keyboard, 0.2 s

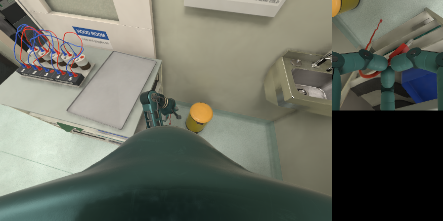R 12 685 329, 7 99 8, -98 9 -20, 5, tips 0 -9 137, 12 7 134, -9 5 137. Base. Head 0 63. Camera 1563, 0 89 45, 100 0 0

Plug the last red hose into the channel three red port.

> d2 r41 w6 i8 l3 x5
